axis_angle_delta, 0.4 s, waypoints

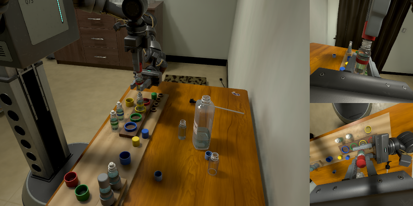R 491 -1 237, -1 0 -100, 4 100 0, 25. L 489 -19 160, -8 -100 5, -100 8 0, 29. Base. Camera 794 -728 590, -26 79 -55, 95 31 -2

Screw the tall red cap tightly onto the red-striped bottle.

right position: 0.0 -0.1 -1.1; gripper: 1.0
left position: 0.0 0.0 0.0; gripper: 1.9
base: 0.0 0.0 0.0
